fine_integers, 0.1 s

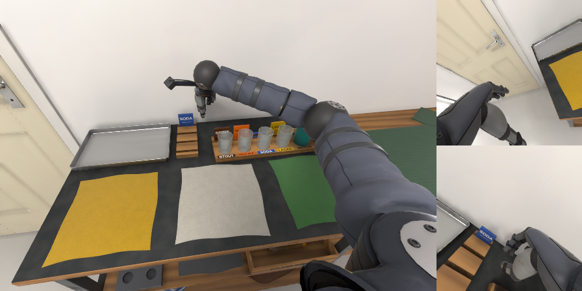R 688 -281 125, 7 -3 -100, 93 -35 7, 19, tips 15 30 124, 24 64 125, 6 64 125, -10 40 66, -21 39 59. L 465 396 226, 0 0 -100, -100 0 0, 96, tips 15 12 123, 21 -106 124, 4 -106 125, -13 -107 122, -28 -104 102. Base. Head -29 43. Camera 123 -40 524, 64 -35 -68, -48 -88 0
68832,-28132,12458,25333,17499,625,1943,1471,2959,12427,2368,6403,12528,582,6401,12530,-953,4002,6600,-2127,3900,5933,46480,39562,22606,22214,-22214,-7,9600,1501,1198,12309,2111,-10565,12424,396,-10619,12530,-1256,-10691,12154,-2816,-10436,10223,0,0,0,-5009,7519

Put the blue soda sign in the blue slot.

71611,-26332,12357,25231,17246,845,1940,1486,2997,12428,2366,6410,12527,579,6358,12528,-958,4001,6615,-2105,3916,5912,46483,39575,22592,22212,-22212,0,9600,1501,1197,12309,2111,-10565,12424,396,-10619,12530,-1256,-10691,12154,-2816,-10436,10223,-1,0,0,-4996,7519
